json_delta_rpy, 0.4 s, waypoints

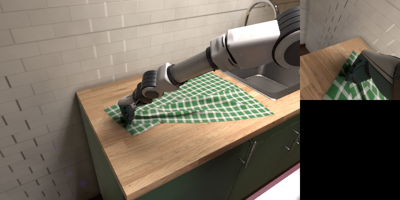R 803 421 17, 1 1 -100, 95 31 2, 0, tips 16 39 126, 17 52 126, 6 44 72, -10 40 64. Camera 214 649 555, 72 -40 -57, -49 -87 0

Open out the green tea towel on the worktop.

{"arm": {"position": {"x": -3.3, "y": 0.9, "z": 11.2}, "rotation": {"roll": -0.2, "pitch": 0.0, "yaw": 0.6}, "thumb": {"thumb_x": 1.0, "thumb_y": 22.0, "thumb_z": -8.0}, "index": {"index_x": 3.6, "index_y": -18.5, "index_z": -7.8}, "middle": {"middle_x": 0.0, "middle_y": 0.1, "middle_z": -4.6}, "ring": {"ring_x": 0.0, "ring_y": 0.0, "ring_z": -4.6}}}
